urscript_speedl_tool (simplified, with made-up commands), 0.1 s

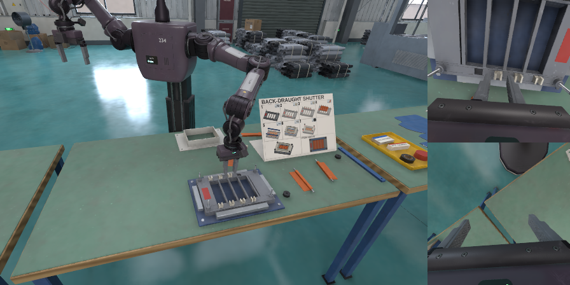R -605 237 1015, 0 100 0, 97 0 -26, 110. L 85 587 705, 0 100 0, -95 0 -31, 29. Base. Camera 1449, 2 54 84, 100 -3 0

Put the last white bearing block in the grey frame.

right: speedl(in_tool([0.000, 0.000, 0.000, 0.00, 0.00, 0.00]), a=5)
right: rq_move(0)
left: speedl(in_tool([-0.004, 0.046, -0.172, -0.01, 0.00, -0.66]), a=5)
left: rq_move(188)
set_base([0.000, 0.000, 0.00])
